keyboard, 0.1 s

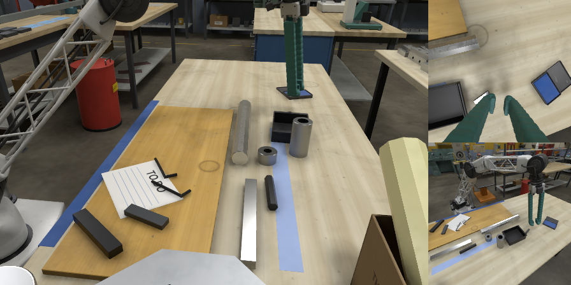R 307 404 1182, 18 98 10, 48 -18 86, 23. Camera 1379, 0 48 88, 100 -1 0

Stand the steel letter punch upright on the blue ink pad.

> a1 f2 s5 i1 e3 j2
